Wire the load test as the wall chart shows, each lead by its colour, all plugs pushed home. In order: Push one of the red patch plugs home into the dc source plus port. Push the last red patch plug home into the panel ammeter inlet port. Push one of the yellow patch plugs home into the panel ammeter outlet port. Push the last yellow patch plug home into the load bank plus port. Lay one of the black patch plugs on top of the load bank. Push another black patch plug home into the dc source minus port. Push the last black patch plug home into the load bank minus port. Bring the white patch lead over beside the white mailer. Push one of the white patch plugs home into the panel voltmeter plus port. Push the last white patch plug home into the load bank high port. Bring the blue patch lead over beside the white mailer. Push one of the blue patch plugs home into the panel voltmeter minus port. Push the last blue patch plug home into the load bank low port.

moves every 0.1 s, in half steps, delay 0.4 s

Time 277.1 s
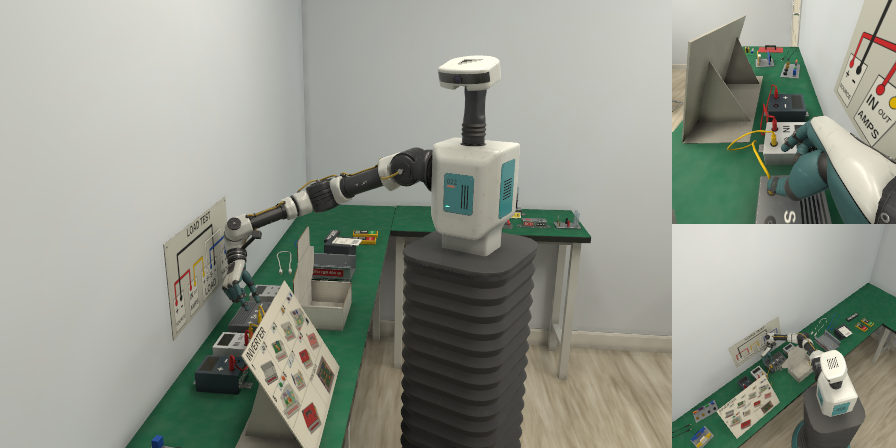C517 R435698682551582475454501411026t515520626i514578628m506544574r490540566l479539560e491627732

hold
hold
R504494495t500502501i500498501
R504486475511510496500t500515501i500483499
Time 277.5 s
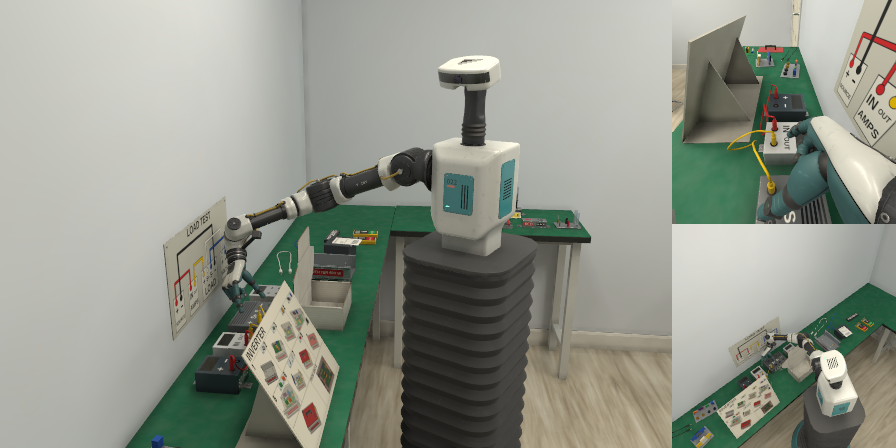C517 R435698682551582475454501411072t515488623i515605623m506544574r490540566l479539560e491627732

R504478455522520491500t500517499
R504474445531530489500i500487495
R501474450536538490500t500508493i501487484
R494474465537544488500t500511486i501488486
R487474485535544487500t500510486i501490490
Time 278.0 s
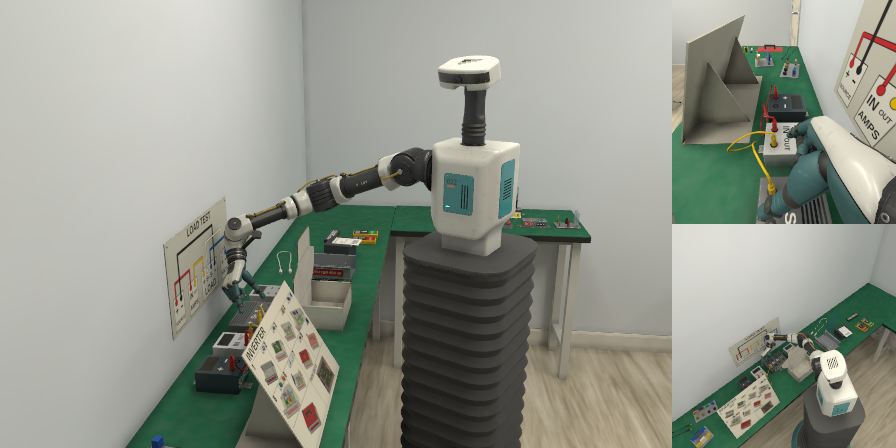C517 R435697681551582476452504412065t515492624i515600625m506544574r490540566l479539560e491626733

R478476503534546488500t501511489i501491497
R476478512536546490500t501511495i500494499
R477478517535546491500t502511498i501494499
R481480518533542493500t500505500i500499500
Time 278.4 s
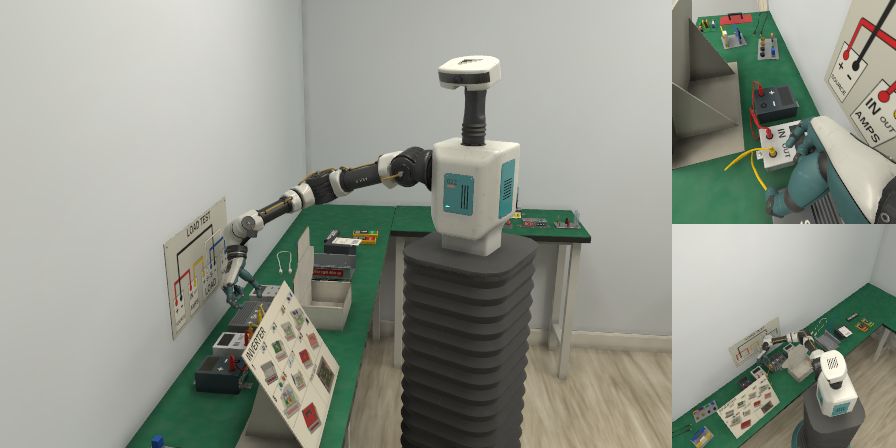C517 R434693671553583483434528430035t516510617i516578611m506544574r490540566l479539560e491621735

R488484516526536495500t499497500i500497499r500500499l500500499
R491488511520528497500t499497500i500497500r499500500l499500500
R497492508511514499500t500501500l500500501
Rr500500501l500500501
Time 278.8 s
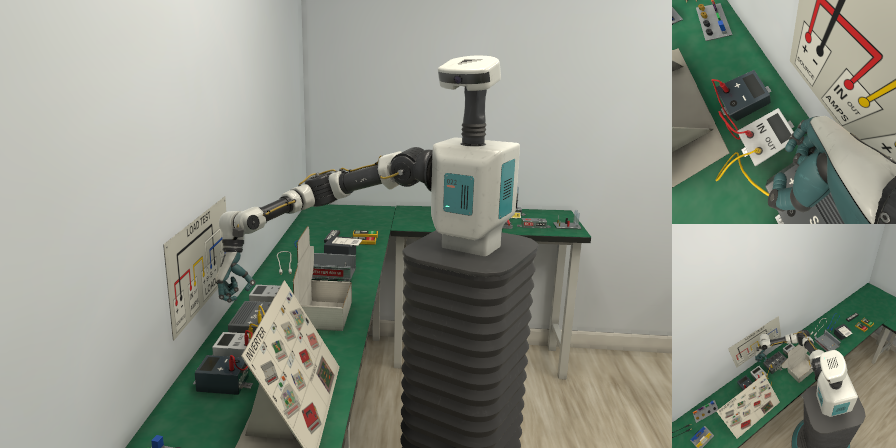C517 R429689673554583486420546463017t517524606i517569608m506544574r490540566l479539560e490623733

Rt501504500
Rt501502499i501497499r500500499l500500499
Rt501506498i501493498m500500497r500500497l501500497
Rt500501500i500498500m500499500r500500499l501500500 B502501501
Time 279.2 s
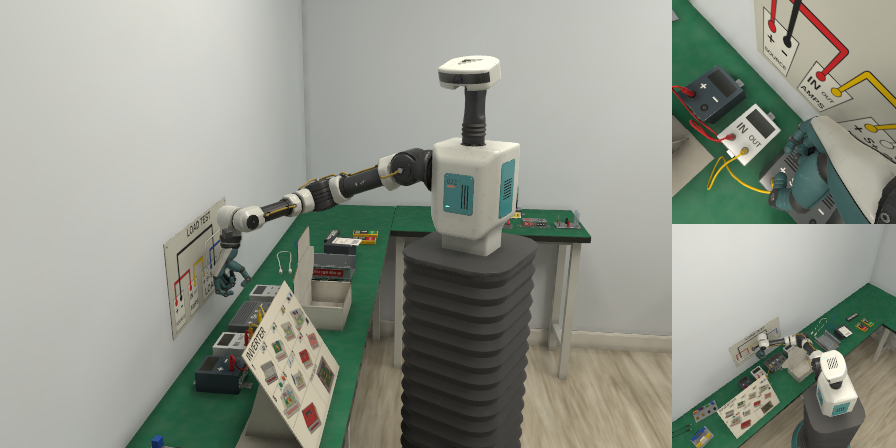C517 R426686676554583487416552487016t516524606i517566607m506544574r490540566l478539560e490627730

Rt500500501i499503501m500500501r500500501 B507503503
R502496497 B515506507
B522509510
B530512513
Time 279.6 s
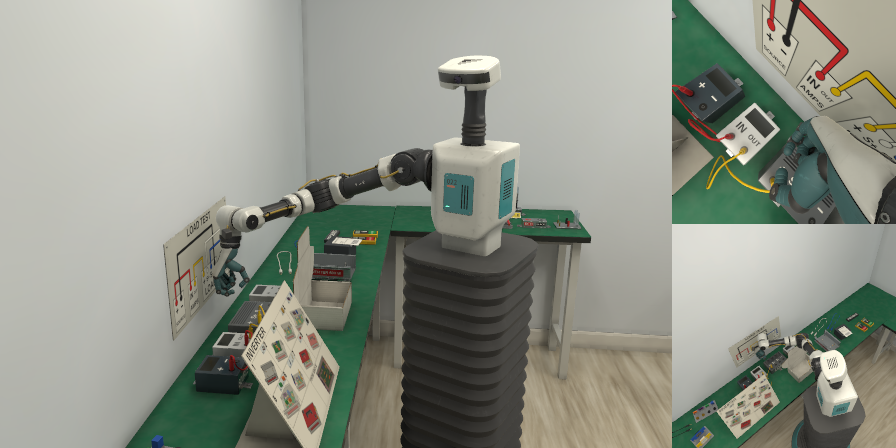C517 R426687676554583488416552487008t517530605i518561606m506544572r490540565l479539558e490627730

B536515516
B541517519
B544519521
B547520522
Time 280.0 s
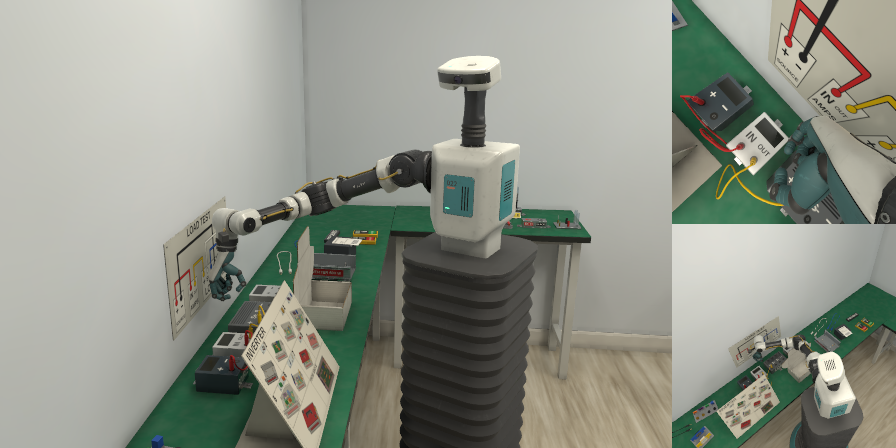C517 R425686665554583489416552484011t517529607i517566608m506544574r490540566l479539560e487627722

B548521522
B548521522
B547520521
B545519521
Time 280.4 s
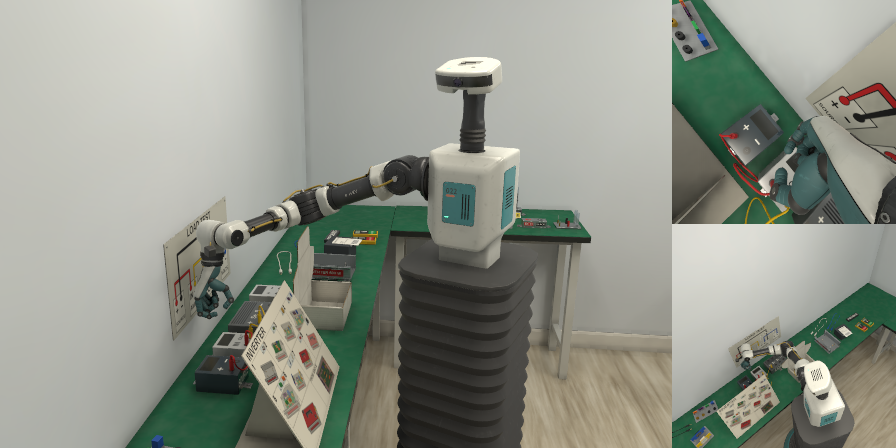C517 R420687635555583492417552480011t517529607i517566608m506544574r490540566l479539560e480627698

B541518519
B536515517
B531512514
B524510511
